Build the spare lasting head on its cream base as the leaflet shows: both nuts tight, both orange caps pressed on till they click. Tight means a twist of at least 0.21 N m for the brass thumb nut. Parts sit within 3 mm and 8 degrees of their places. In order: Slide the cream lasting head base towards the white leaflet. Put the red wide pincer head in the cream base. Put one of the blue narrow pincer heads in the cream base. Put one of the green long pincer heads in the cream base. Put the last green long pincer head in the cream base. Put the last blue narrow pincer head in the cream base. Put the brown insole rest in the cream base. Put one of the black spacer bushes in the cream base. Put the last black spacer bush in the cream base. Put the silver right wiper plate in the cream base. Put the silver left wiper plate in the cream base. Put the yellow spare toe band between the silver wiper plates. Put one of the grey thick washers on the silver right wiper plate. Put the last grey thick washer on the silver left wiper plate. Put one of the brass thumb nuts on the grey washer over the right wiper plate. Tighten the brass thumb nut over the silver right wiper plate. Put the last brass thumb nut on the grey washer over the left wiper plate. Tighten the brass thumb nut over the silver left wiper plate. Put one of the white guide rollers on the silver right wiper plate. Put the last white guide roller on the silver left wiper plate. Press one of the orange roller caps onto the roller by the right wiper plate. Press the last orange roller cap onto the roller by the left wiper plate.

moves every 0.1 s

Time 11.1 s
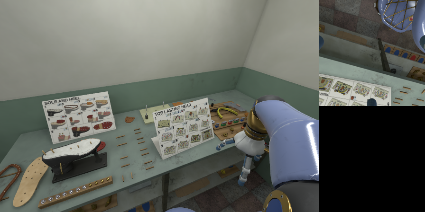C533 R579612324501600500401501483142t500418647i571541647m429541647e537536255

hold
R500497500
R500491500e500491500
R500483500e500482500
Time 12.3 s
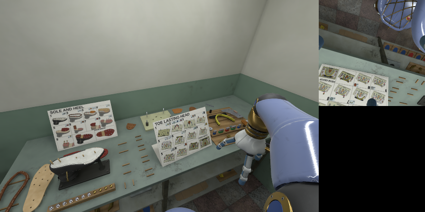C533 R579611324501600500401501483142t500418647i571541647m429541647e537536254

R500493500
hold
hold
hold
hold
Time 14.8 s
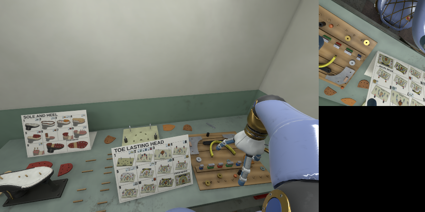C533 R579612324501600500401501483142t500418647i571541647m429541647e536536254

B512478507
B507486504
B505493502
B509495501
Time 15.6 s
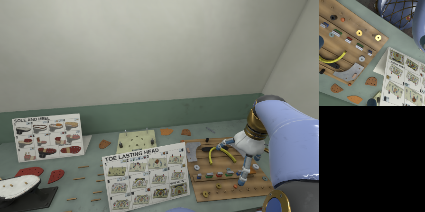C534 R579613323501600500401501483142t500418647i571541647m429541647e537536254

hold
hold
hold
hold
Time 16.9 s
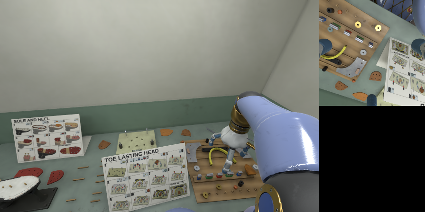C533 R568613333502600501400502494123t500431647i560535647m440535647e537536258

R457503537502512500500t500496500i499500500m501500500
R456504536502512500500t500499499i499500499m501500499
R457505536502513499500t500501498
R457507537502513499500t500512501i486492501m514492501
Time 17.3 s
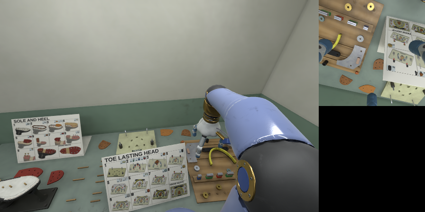C533 R550614348504600502401503512119t500431647i558534647m442534647e536536268

R457510537502512500500t500527501i467481498m533481498
R457512536502512500500t500499500i503501500m497501500
R457515535502512500500
R459518535502512499500
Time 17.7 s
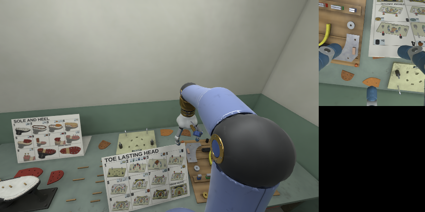C533 R532619363505600504405504530101t500439648i549528648m450528648e533537282

R461520534502512499500i509505498
R461523534502511499500
R461526533502511500500m499501499
R462529532501511499500
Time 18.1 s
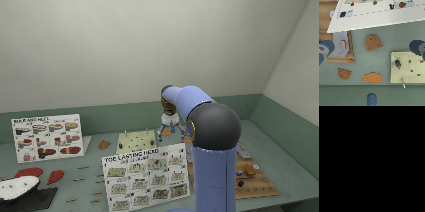C533 R518627375508600504410505543118t500433647i558533647m442533647e526543298

R464531531501510499500
R464533531502510499500
R465535530502510499500
R466535529502510499500
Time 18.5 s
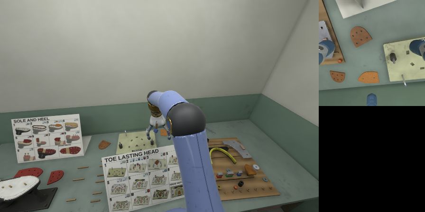C533 R501642389510599503419507558118t500433647i558533647m442534647e517554314

R467535530502509500500
R468535529502509500500
R469535527501509499500
R471534525501508499500
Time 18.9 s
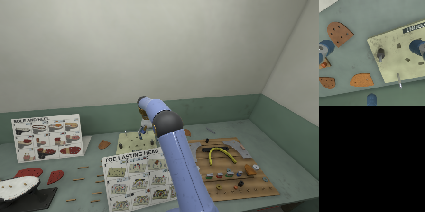C533 R487656401512599502428507569118t500433647i558533647m442534646e507571326

R474534523502507499500
R478534521502507499500
R481534518501506500500
R487530513501503500500
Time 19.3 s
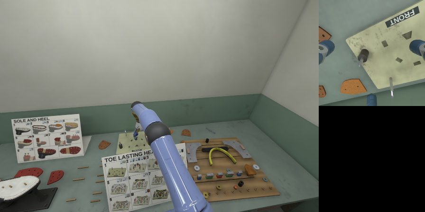C533 R478669408514599502435508575118t500433647i558533647m442534646e500591335

R494524508501502500500
R498513504
hold
hold
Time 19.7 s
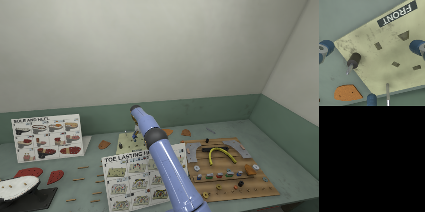C533 R475677411514599502437507577118t500433647i558533647m442534646e498598337

hold
R500500500
R501502500
R502511501
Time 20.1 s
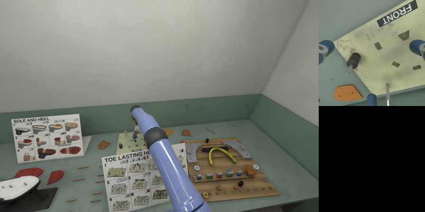C533 R475677411514599502437507577118t500433647i558533647m442534646e498598337

R503521503
R503529503
R502530503
R501524501
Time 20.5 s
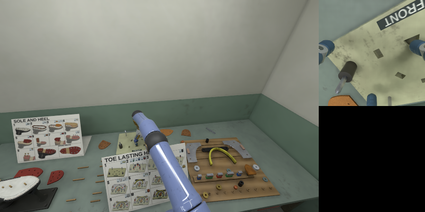C533 R476689412514599502437508577118t500433647i558533647m442534646e498605339

R500515500
R501507495
R502503489
R503500484
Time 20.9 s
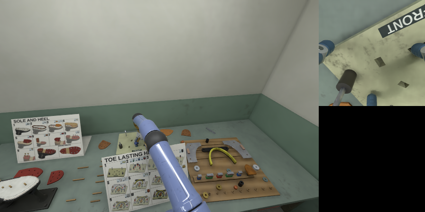C533 R477692410513599503437506577119t500433647i555539646m442534646e498603338

R503500482i502496500
R504501481i504491501
R504501480i507486501
R503502480i510480502
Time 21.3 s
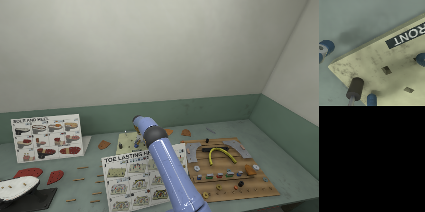C534 R478692405513599504439505579122t500433647i548554644m442534646e498594335

R503503478i512475503
R504504476i514471503
R504505472i515468503
R504504468494492497500i515464502
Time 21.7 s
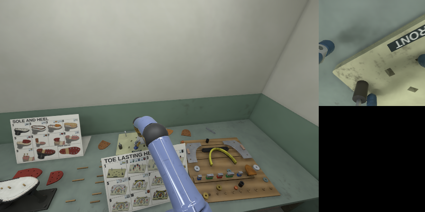C534 R478692401512599506443502582123t500433647i549556644m442534646e498588332

R505504465492490495500i516462502
R505504464490488495500i517459501
R505504462490487495500i517456501
R505504461489486494500i518453500
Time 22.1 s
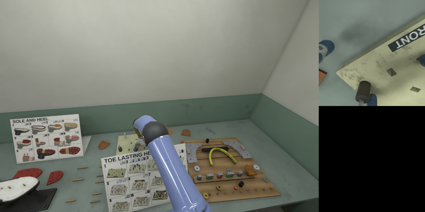C534 R479691396512599502446505584124t500433647i550557643m442534646e498584330

R504504461489486493500i518450500
R505506476492491493500i506473497m504490502
R504501484494495495500i496508502m501494501
R503498483495497497500i495516503m500498501
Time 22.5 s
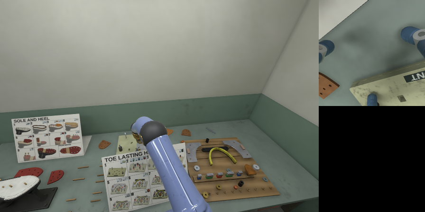C533 R481692384519598493438517576118t500433647i566512644m442534646e496582329

R502497482495498497500i495518502m500499500
R502498484495499497500
R503498484496499497500i497508500
R503498484496500498500
